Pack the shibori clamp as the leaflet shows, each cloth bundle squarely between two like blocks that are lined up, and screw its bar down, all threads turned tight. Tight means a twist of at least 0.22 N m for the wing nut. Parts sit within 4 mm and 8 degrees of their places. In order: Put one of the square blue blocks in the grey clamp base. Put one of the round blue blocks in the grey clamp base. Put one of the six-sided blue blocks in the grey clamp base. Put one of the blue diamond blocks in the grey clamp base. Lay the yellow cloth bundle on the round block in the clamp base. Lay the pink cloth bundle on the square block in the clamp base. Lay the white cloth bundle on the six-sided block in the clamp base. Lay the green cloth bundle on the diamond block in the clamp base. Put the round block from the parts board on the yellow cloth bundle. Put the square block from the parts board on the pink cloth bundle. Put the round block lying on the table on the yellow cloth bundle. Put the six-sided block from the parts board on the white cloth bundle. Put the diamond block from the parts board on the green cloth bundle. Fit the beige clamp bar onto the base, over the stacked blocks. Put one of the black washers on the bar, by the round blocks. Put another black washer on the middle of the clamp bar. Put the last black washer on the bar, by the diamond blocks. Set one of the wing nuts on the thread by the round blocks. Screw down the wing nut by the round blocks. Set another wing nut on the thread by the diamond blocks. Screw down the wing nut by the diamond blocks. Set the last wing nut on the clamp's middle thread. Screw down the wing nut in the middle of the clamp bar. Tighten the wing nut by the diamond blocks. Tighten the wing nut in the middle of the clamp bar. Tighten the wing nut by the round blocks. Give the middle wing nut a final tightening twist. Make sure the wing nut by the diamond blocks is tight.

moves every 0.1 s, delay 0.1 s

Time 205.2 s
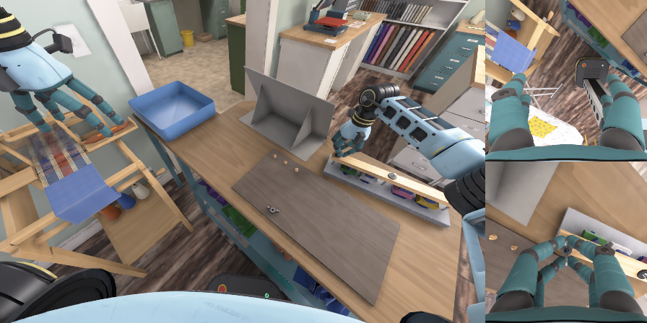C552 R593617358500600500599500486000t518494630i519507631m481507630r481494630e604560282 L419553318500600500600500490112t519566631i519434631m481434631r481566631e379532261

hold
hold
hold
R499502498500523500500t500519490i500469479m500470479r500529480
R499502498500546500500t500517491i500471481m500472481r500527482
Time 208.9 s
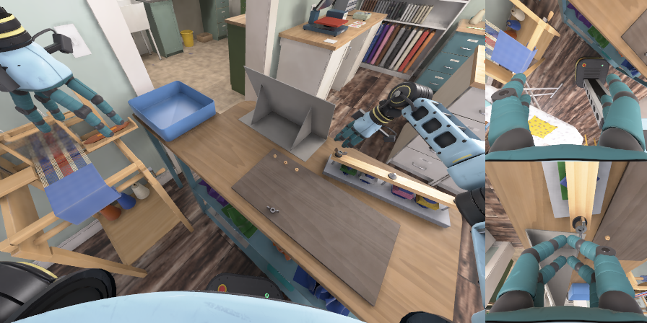C552 R593611366470592523439500420000t519494631i519509631m481508631r481493631e609564277 L419553318500600500600500490112t519566631i519434631m481434631r481566631e379532261

R502508495i500497500m500498500r500501500
R505505489t500505498i500494497m500495498r500506497
R507503482i500494497
R505501475
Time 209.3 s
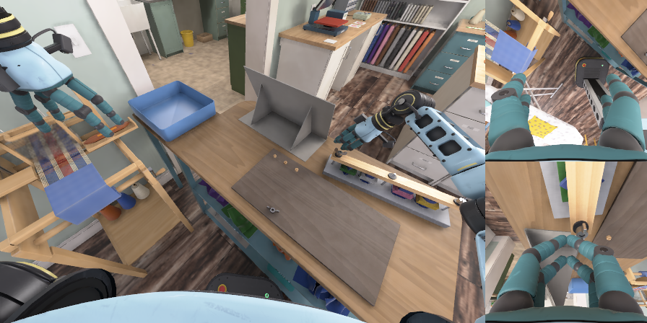C552 R594613365466590527439500421000t519495632i519508632m481508631r481494631e611566274 L419553318500600500600500490112t519566631i519434631m481434631r481566631e379532261

R499500470
R488501470
R478500474t500504498i500496498r500505498
R472500484
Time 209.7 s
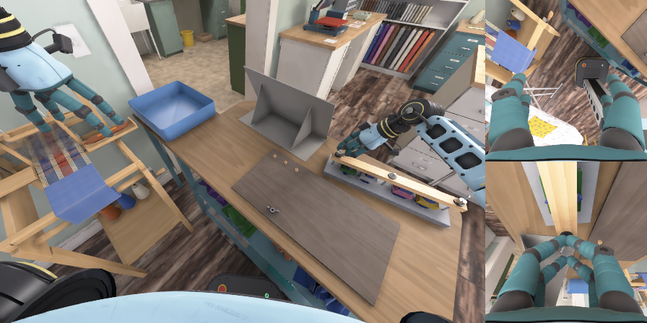C552 R594614356466590527439501421000t519495631i519507631m481507631r481495631e616566266 L419553318500600500600500490112t519566631i519434631m481434631r481566631e379532261

R470500495t500503498i500496498
R473500507
R479499517500500501500i500496498m500496498
R489499525
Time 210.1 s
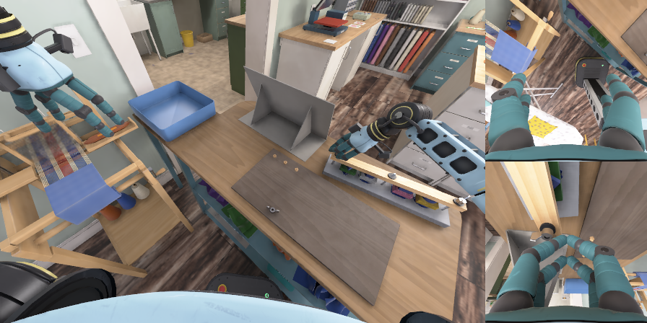C552 R586614355466590527439500421000t519495631i519507631m481507631r481495631e617567264 L419553318500600500600500490112t519566631i519434631m481434631r481566631e379532262

R498499529
R509500529i500496498
R518500526r500504498
R526501518t500501499
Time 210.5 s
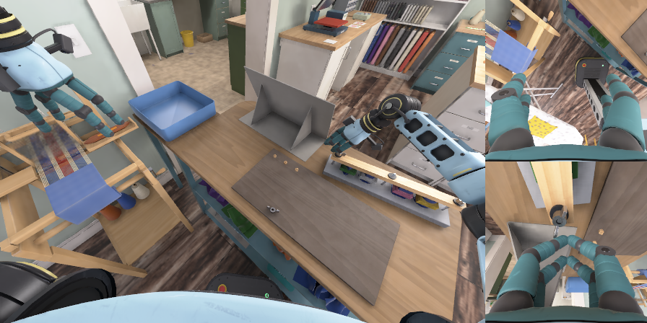C552 R585614364465590526439499421000t519496630i519509631m481508631r481495631e612567272 L419553318500600500600500490112t519566631i519434631m481434631r481566631e379532262

R530501508
R529499496
R525499486
R517500477m500497498
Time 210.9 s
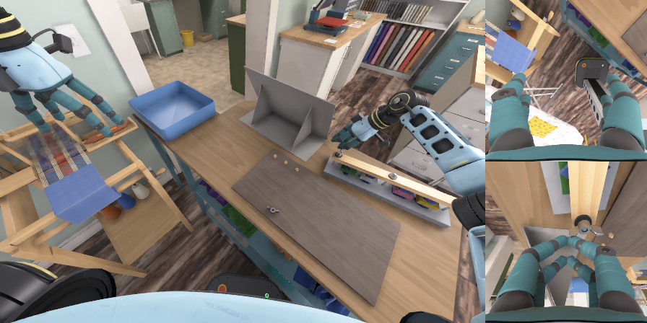C552 R592614367465590527439500421000t519495630i519509631m481507631r481495631e609566276 L419553318500600500600500490112t519566631i519434631m481434631r481566631e379532261

R509501470
R497501468
R487501468i500498499
R477500474
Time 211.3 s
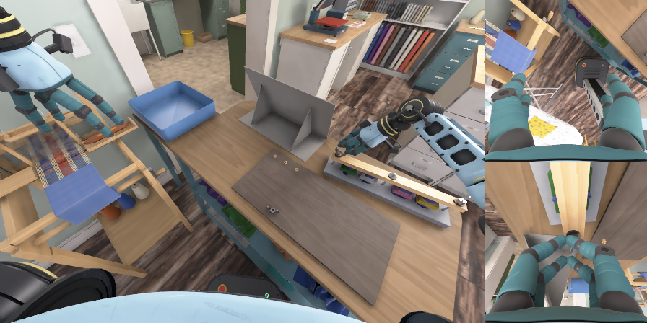C552 R596614360466590527439501421000t519494630i519507630m481508630r481495631e615567268 L419553318500600500600500490112t519566631i519434631m481434631r481566631e379532261

R471500482
R470499495t500502499
R472500505
R479500515t500505498i500494497m500493497r500507496
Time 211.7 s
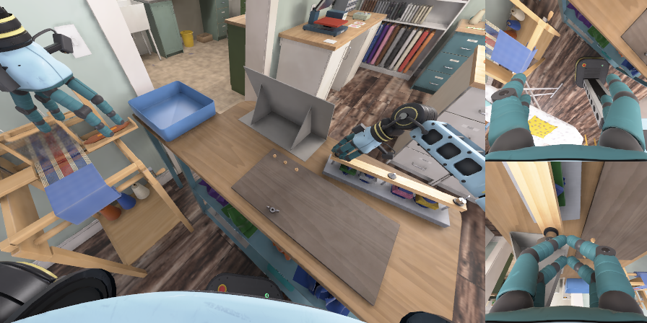C552 R587614354466590527439501421000t519494630i519508630m481508630r481495631e618567263 L419553318500600500600500490112t519566631i519434631m481434631r481566631e379532262

R486500520t500510495i500485492m500484492r500516491
R495499520t500510495i500484492r500516491
R501500515t500503499i500494497m500494497r500506497
R504500508t500499500i500499499m500498499r500502499
